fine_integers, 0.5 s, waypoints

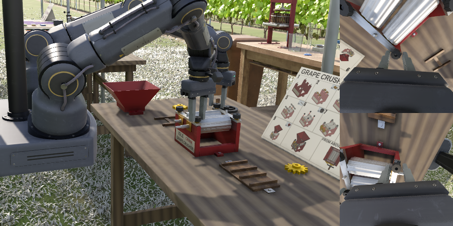R 508 -68 132, 0 -1 -100, -96 -29 0, 33. L 657 70 131, 0 0 -100, -65 76 0, 33. Base. Camera -108 -1262 519, 38 88 -27, 92 -39 4
50779,-6816,13240,25161,-18713,72,3305,65653,7020,13137,10794,-29485,5,3325,0,0,0

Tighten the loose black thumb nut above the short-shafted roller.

50744,-6849,13320,31264,-2530,-27,3305,65558,6891,13102,24985,-19024,-14,3324,1,-9,-2
